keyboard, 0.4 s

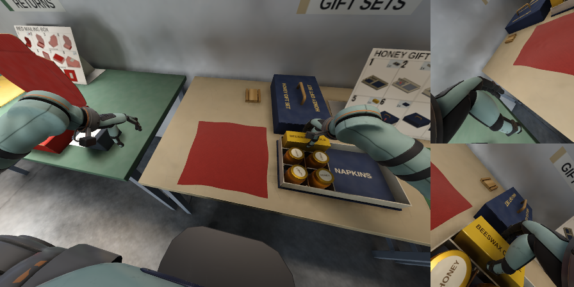R 319 431 319, 0 100 0, 20 0 98, 45, tips 12 9 104, 18 67 105, 4 68 105. L -302 367 301, 0 100 0, -46 0 -89, 63, tips 13 -1 105, 17 -78 106, 4 -77 105. Base. Camera 512, -3 81 58, 100 4 0

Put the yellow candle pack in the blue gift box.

R> f16 x14
